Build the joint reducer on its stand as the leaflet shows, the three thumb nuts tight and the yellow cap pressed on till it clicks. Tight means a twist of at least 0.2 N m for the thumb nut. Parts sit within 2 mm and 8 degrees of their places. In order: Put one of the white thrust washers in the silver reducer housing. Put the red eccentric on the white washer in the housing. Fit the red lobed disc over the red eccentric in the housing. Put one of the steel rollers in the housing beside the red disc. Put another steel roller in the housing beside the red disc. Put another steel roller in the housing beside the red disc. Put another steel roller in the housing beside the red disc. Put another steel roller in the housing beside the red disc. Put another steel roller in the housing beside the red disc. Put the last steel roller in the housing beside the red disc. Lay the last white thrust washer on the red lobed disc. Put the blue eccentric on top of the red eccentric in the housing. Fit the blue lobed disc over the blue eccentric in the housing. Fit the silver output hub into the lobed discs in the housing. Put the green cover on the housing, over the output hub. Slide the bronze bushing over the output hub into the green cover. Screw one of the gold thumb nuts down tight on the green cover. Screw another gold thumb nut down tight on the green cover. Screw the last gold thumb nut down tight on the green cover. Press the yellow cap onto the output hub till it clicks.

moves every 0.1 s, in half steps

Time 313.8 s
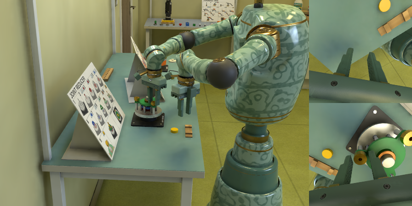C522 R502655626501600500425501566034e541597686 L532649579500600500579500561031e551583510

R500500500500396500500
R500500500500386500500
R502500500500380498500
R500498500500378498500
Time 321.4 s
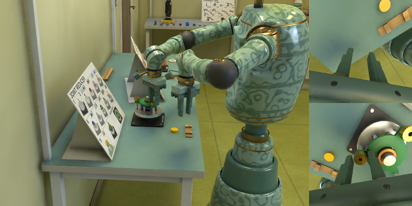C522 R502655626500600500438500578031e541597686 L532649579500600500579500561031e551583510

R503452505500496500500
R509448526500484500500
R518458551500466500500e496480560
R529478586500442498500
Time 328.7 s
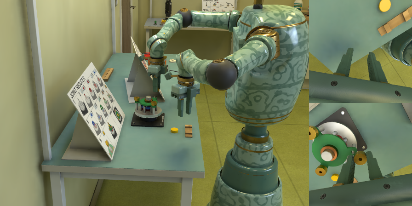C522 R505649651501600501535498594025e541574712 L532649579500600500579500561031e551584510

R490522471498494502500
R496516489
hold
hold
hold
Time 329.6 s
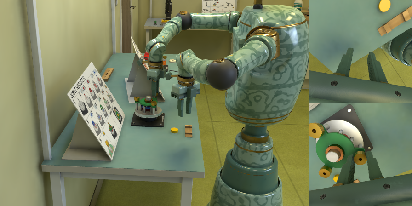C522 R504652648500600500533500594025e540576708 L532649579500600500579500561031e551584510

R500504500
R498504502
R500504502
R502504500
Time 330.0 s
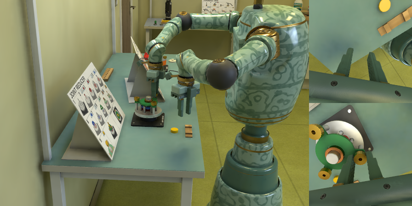C522 R504653648500600500533500594025e540577707 L532649579500600500579500561031e551584510

R502506500
R502506500
R500504498
R500498498
hold
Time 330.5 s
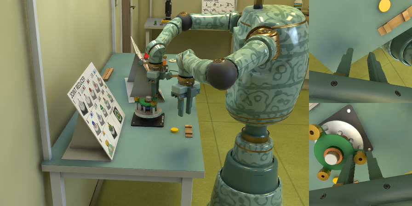C522 R504654648500600500534500594025e540578707 L532649579500600500579500561031e551584510

hold
hold
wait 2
R500498498500516500500
R500498498500530500500
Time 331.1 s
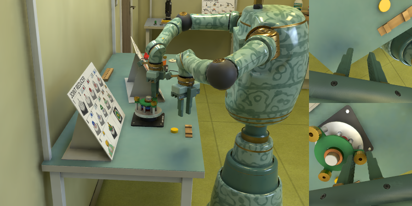C522 R504654648500600500540500591025e540578707 L532649579500600500579500561031e551584510

R500498498500530500500
R500496498500522500500
hold
R500496498500504500500
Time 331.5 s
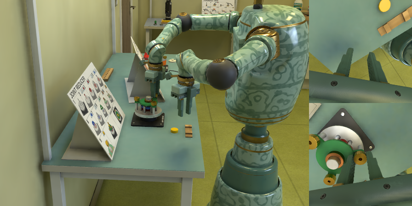C522 R504654648500600500552500585025e540578708 L532649579500600500579500561031e551584510

hold
hold
R500498498500538502500
R500498500500578502500
R500498500500604502500
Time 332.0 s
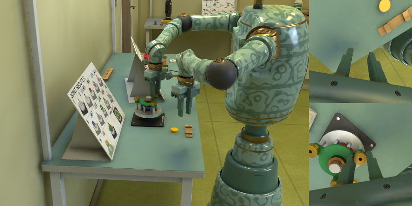C522 R504654648500600500573500568025e540579708 L532649579500600500579500561031e551584510

R502500500500612502500
R502500500500618502500
R502500500500618502500
R504500501500618502500e505528507
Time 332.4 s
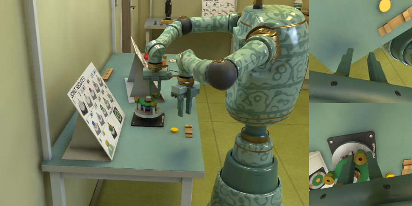C522 R504654648500600500599500490025e540583709 L532649579500600500579500561031e551584509

R504500499500618502500
R504500499500618502500
R506500499500618502500
R507500497500618500500
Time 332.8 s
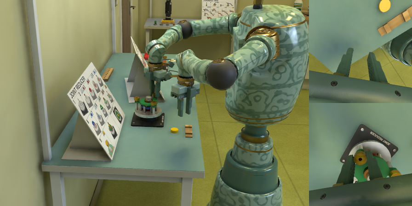C522 R503654649499600499556500417025e541589710 L532649579500600500579500561031e551584510

R507500497500618500500
R507500497500618500500e507532497
R507500495500616500500
R507500495500616500500
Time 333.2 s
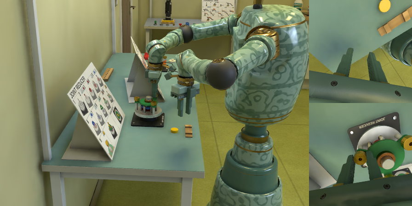C522 R503654649499600500473500404025e543594710 L532649579500600500579500561031e551584510

R508500493500618500500
R508500493498618500500e505520497
R506500493498618502500e500508498
R506500493498618502500e500502498
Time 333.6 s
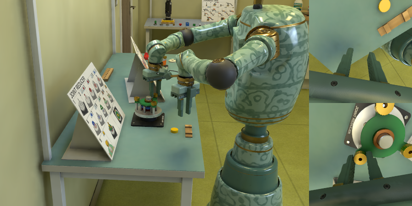C522 R503654649499600501409499459025e543598709 L532649579500600500579500561031e551584510

R506500493498616502500e500500498
R504500493498616502500e500502498
R504498493500618502500
R504498493500618502500
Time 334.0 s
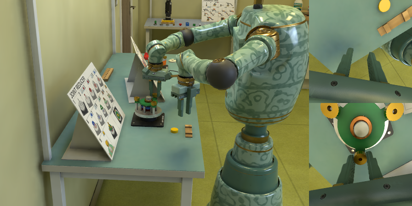C522 R504654649500600501410499543025e544598709 L532649579500600500579500561031e551584510

R502498492500610502500
R502498492498570502500
R502498492498526502500
hold
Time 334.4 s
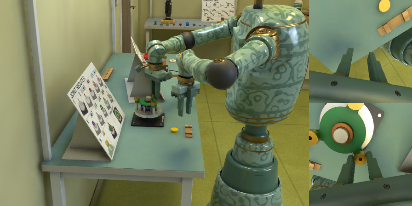C522 R504654649500600501444499583025e545602708 L532648579500600500579500561031e551584510

hold
R501500494500460502510
R503500495498420500506
R503500495498398500500
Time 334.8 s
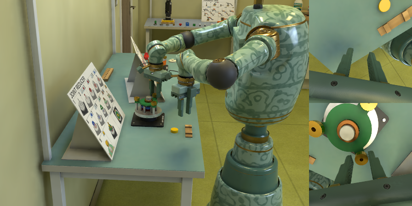C522 R504654648500600501424499564031e544600708 L532649579500600500579500561031e551584509

R502498500500388500500
R502498500500386500500
R502498500500386498500
R502500500500388498500
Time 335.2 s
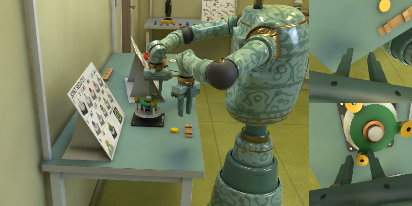C522 R504654648499600501401499487031e543594710 L532649579500600500579500561031e551584509

R500498500500388498500
R500498502498388498500
R502498502498388498500
R502500502500388500500
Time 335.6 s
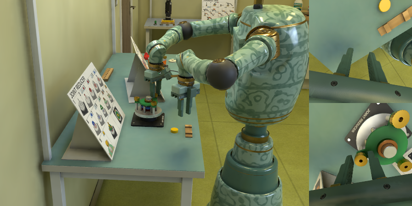C522 R504654648500600500442500418031e541589710 L532649579500600500579500561031e551584510

R500498500500386500500
R502498500500388498500
R502498500500388498500
R500498500500386500500
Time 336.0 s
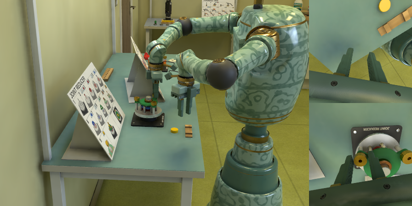C522 R504654648500600500522500402031e541583709 L532649579500600500579500561031e551584510

R500500500498388498500
R500498502498386498500
R500498502500388498500e498488498
R500498500500388500500
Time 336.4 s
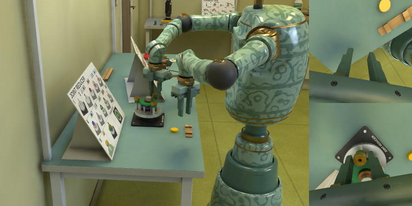C522 R504654649500600500587500450031e540579708 L532649579500600500579500561031e551584510

R500500500500388498500
R500498500500386498500
R500498500500388498500
R500500500498386498500
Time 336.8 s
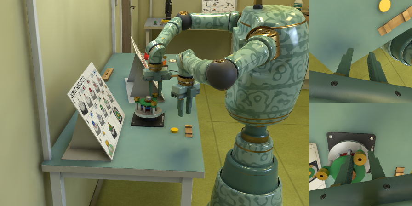C522 R504654648500600501595499531031e539576707 L532649579500600500579500561031e551584510

R500500500498386498500
R500498498500386500500
R502498500500388500500
R500498498500386498500
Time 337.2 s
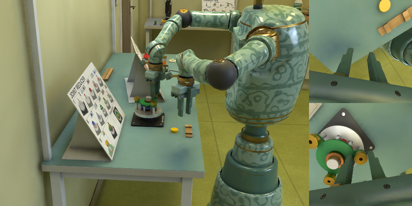C522 R504654648500600500541500591031e539573706 L532649579500600500579500561031e551584510

R500500500500394498500
R500498500500434500500
hold
hold
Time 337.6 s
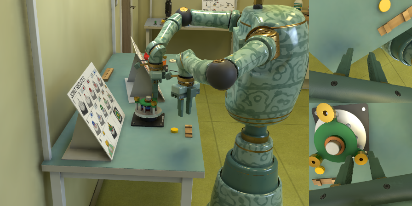C522 R504654648499600501492499600031e539571705 L532649579500600500579500561031e551584510

hold
R500500500500540500469
R502500500500578500500
R502500498500600500500
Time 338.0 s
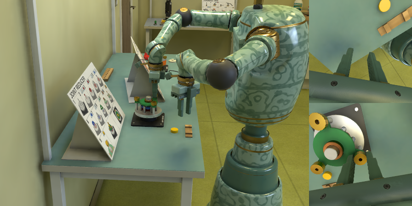C522 R504654648500600501520499598025e539572705 L532649579500600500579500561031e551584510

R502500498500608500500
R502500500500614502500
R502500500500614502500e502520511
R502500500500612502500
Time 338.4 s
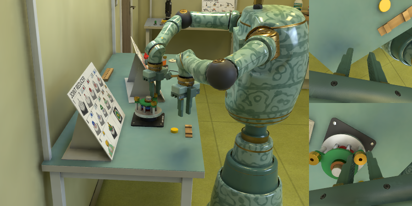C522 R504654648501600500584499554025e539575706 L532649579500600500579500561031e551584509

R504500501500614502500
R504500501500612502500
R504500501500612502500
R504500499502612502500
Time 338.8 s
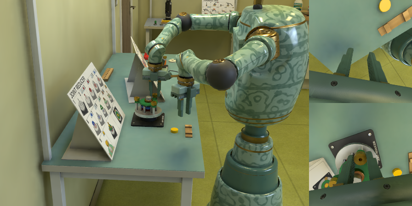C522 R504654648500600499596499473025e540578708 L532649579500600500579500561031e551584509

R504500499502612500500
R504500499500614500500
R506500499500612502500
R506500499500612502500
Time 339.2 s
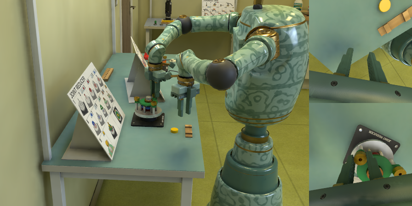C522 R504654649500600499545500411025e540582709 L532649579500600500579500561031e551584509

R506500499500614500500
R506500499500612500500
R507500497500614500500e506530501
R507500497500614500500
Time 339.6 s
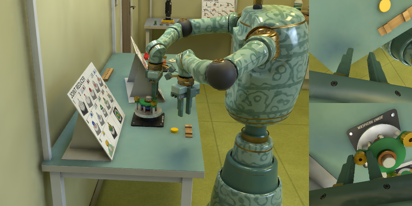C522 R504654649499600500465499407025e541587710 L532649579500600500579500561031e551584509

R505500497500614500500
R505500497500612500500
R505500497500612500500
R505500497500614500500
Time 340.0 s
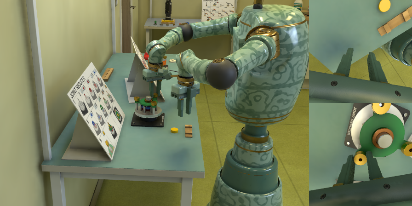C522 R504654649499600500407500464025e542592710 L532649579500600500579500561031e551584510

R505500497500612502500
R505500497500612502500
R505500497500614502500
R505500497500614502500
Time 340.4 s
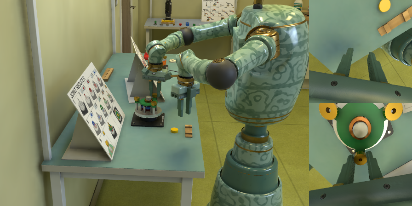C522 R504654649500600501411499545025e543597709 L532649579500600500579500561031e551584510

R505500497500604502500
R505500497500566502500
R505500497500526500500
hold
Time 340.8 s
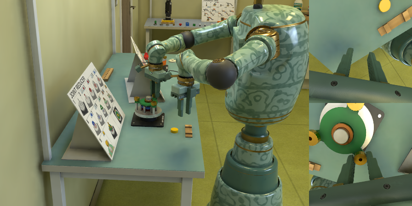C522 R503654649500600501444499583025e544601708 L532649579500600500579500561031e551584510

hold
R502498500500500500500
hold
hold
hold
R502498500500500500500
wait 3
R502498500500492500510
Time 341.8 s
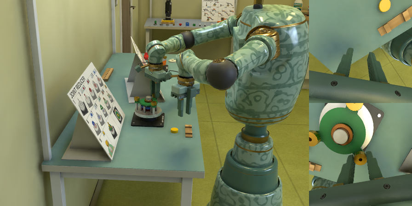C522 R504654649500600501444499583026e545601708 L532649579500600500579500561031e551584510

R502500498500458500506
R502500498500424500500
R502500498500402498500
R500498500498390498500
